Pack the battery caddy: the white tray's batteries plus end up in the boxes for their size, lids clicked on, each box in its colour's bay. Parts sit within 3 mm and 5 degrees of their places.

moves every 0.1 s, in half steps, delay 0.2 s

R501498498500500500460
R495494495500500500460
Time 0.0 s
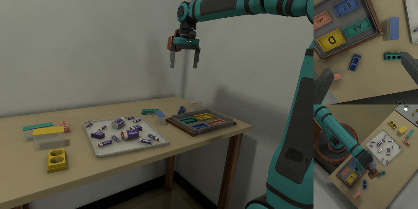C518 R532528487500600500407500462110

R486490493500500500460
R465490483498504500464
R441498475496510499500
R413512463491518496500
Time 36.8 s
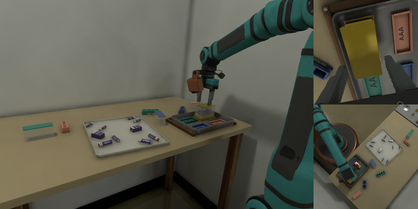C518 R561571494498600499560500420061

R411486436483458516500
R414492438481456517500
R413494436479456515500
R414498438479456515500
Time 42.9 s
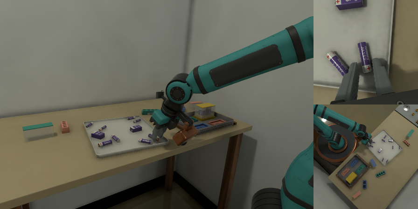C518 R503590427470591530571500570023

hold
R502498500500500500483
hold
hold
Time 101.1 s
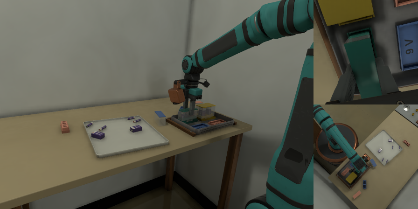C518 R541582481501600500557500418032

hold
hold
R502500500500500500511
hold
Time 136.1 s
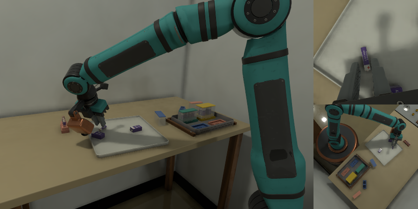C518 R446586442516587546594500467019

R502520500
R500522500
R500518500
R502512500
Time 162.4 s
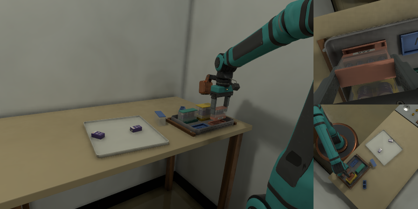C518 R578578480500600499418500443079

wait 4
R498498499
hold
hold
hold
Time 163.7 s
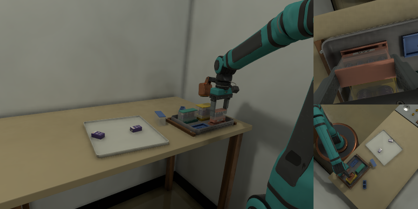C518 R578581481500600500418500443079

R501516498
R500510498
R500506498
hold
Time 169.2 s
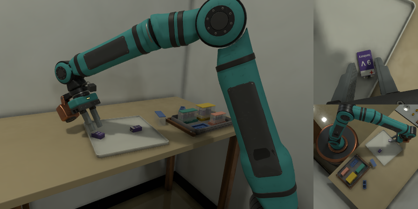C518 R446584427545587481461500408030

R504522501
R502526500
R502526500
R502522500
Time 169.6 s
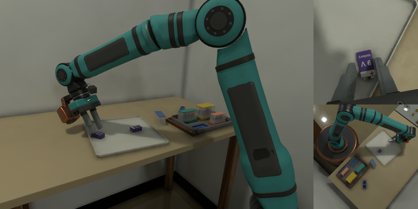C518 R447586427545587481461500408030

R502514500
R502508500
hold
hold
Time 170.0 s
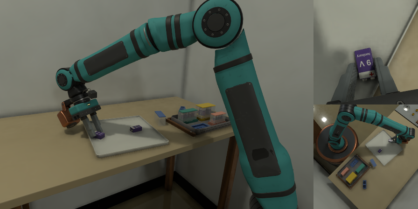C518 R447590427545587481461500408030

hold
R502498500500500502484
hold
hold
R502498500500500500500
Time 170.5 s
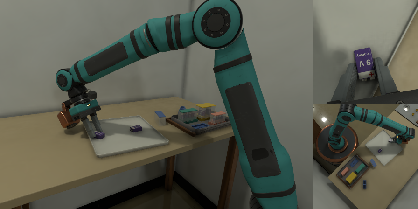C518 R447591427545587481461500408027

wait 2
R502484500
R504468501
R517448512503506503500
R533436527504516507500
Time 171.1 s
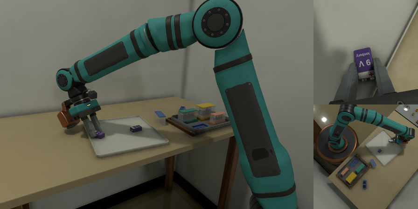C518 R447590428545587481461500408025

R546438541507526513500
R554448547508536517500
R552462546512542518500
R549472544515544519500
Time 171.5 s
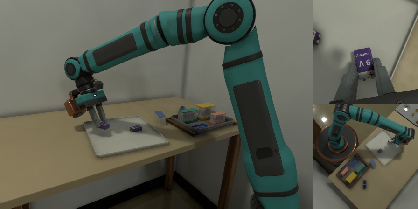C518 R451581432539590479453500412025

R546478541517544519500
R546480541517544519500
R546482541518544516500
R547482543518544516500
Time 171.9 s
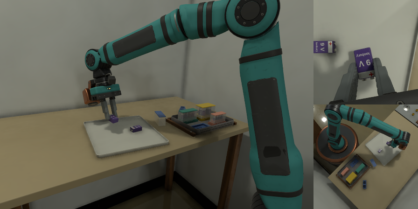C518 R459576439524595479432500426025

R547484543520544514500
R546484541520544514500
R546486541521544512500
R546488541523544511500
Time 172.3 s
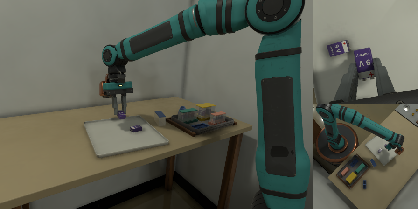C518 R467574447509598485414500448025

R547488543525544509500
R547488543524544507500
R547488543524546507500
R549490542524546505500
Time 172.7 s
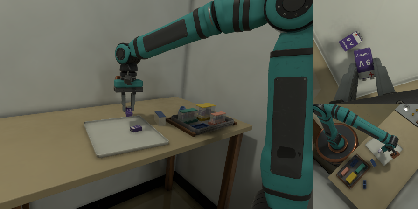C518 R474573453502600495405500469025

R549490542525544502500
R549492542525544500500
R547492543525544500500
R547492543524544498500
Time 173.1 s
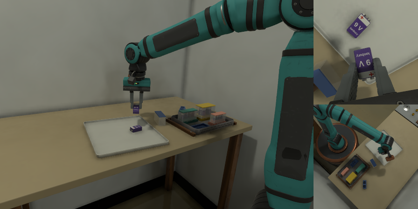C518 R482571461500600510400500497025

R547492543524544497500
R547494543523544495500
R547492543525546492500
R549492542525546492500
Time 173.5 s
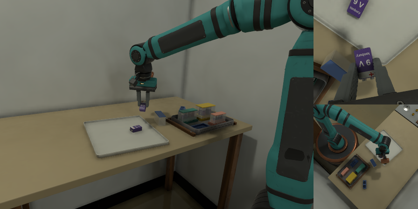C518 R489571468504598521402500519025

R549494542524544490500
R548494540522544489500
R547496543522544487500
R547496543519546485500
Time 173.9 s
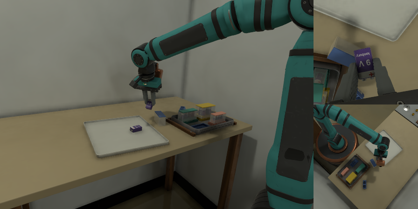C518 R496570475515594531410500544025

R547498543519546485500
R547498543519546483500
R547496543518544481500
R547498543516544482500
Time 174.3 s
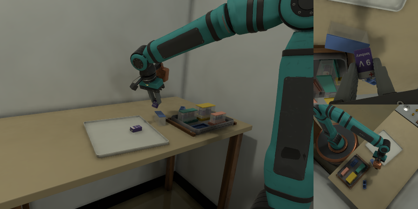C518 R503570482530588535424500565025

R547500543514544480500
R549500542513546478500
R547500543512546479500
R547500543511546477500
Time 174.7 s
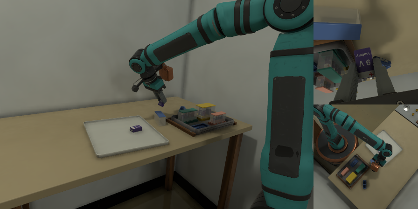C518 R511570489548581533443500582025

R547502543509544477500
R547502543509544475500
R548502540507544476500
R549504542504546474500
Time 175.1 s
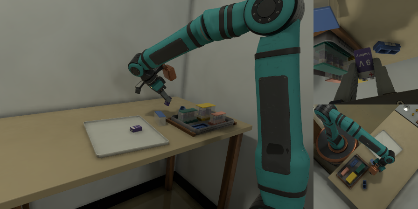C518 R518571496565573523466500594025

R549506542502546475500
R547506543502546475500
R549508544500544475500
R552512546500542475500
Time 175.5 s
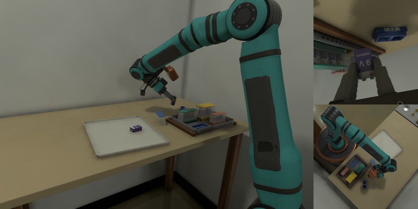C518 R526572503578562507491500600025

R554520549499538480500
R554526549498532484500
R544528539497522488500
R531528526
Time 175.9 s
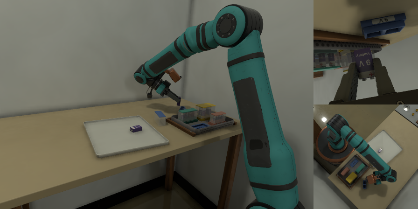C518 R534574511584552488515500599025

R517520512
hold
hold
hold
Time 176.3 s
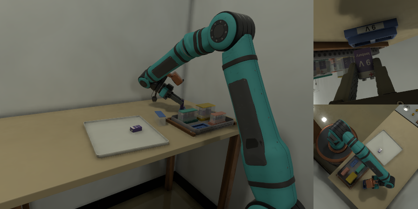C518 R539579516585548481522500598025

hold
R500502500
R500508500
R500514498
R501518498
R501520498
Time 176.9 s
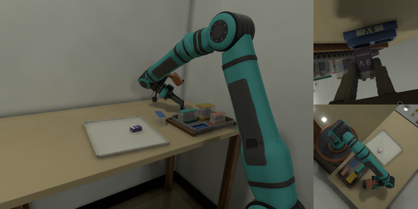C518 R539580516585548481522500598025

R502520500
R502516500
R502512500
hold
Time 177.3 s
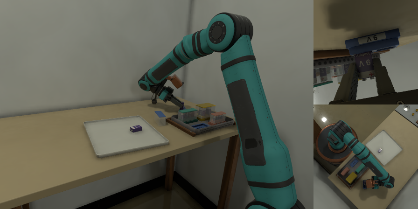C518 R539583516585548481522500598025

hold
hold
hold
R500498500500500500510
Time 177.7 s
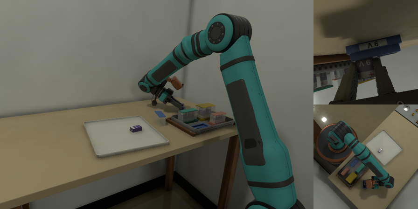C518 R539585516585548481522500598025

R500498500500500500507
hold
R501498498
R498494499
R488488501
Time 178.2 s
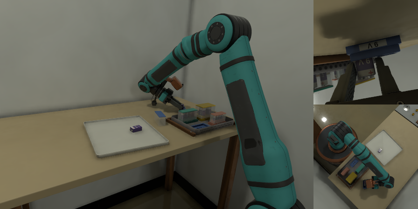C518 R538585516585548481522500598032

R470476503
R452462505
R435456486500494502500
R426456454501486504500
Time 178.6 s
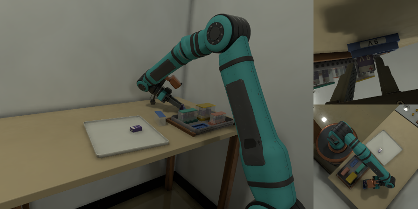C518 R535583516585548481522500598032

R420466422501474506500
R420474402502466508500
R422482393500460508503
R423486390500458510500
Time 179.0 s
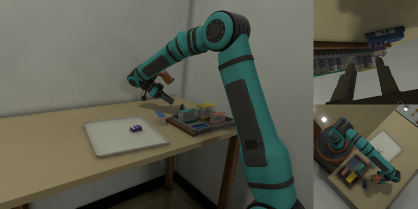C518 R523577509586550489513500599032

R425490388498458511500
R425492388498458511500
R424494386498458511500
R424496386498458511500
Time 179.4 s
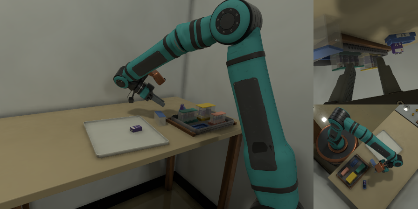C518 R510575491583554509489500599035

R426498384496456511500
R426500384496456509500
R426504384496456509500
R428508385494458510500
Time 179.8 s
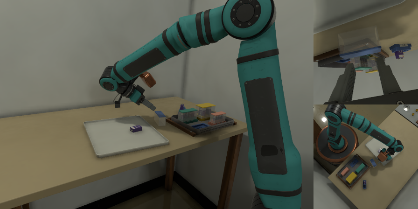C518 R496574470575559531462500592035

R434510394494462510500
R443514406496470507500
R454516426497480505500
R470518450
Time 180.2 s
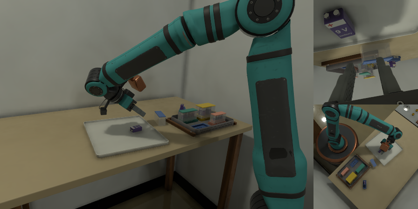C518 R485576452563563545442500582035

R483516469499496502500
hold
hold
hold
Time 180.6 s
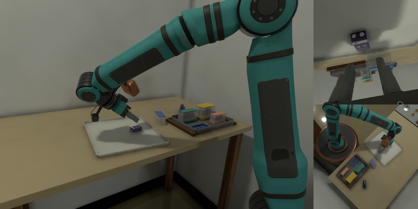C518 R480579446561564547439500579035

hold
R502508500
R502520500
R502534500
R502540500
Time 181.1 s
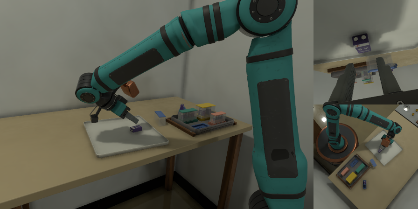C518 R480580445561564547439500579035

R502540500
R502534500
R502524500
R502516500
